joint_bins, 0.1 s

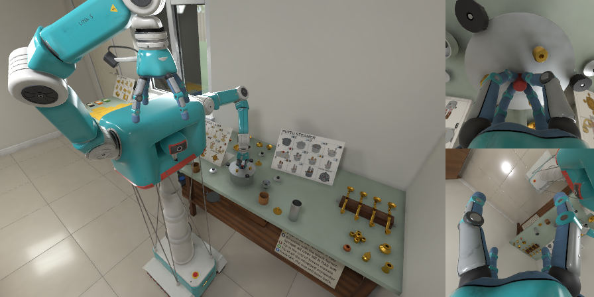R joints 150 55 -107 68 143 -115 -46, 364 -210 787, 0 0 -100, 0 100 0, 126, tips 0 -73 123, 72 0 123, 0 72 123, -72 0 123. L joints 5 90 -61 124 -130 46 -60, 185 457 108, 1 0 -100, -37 -93 -1, 14, tips 0 14 122, 13 0 123, 0 -14 123, -14 0 122. Torso joints 599. Base. Camera 753 -483 970, -51 66 -55, 79 61 0

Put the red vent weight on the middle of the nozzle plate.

128 128 128 128 128 128 128 255 128 128 128 128 128 128 128 128 128 128 128 128 128 128 128 128 128 128 128 16 128 134 130 138 128 132 128 118 132 119 128 132 128 128 128 128
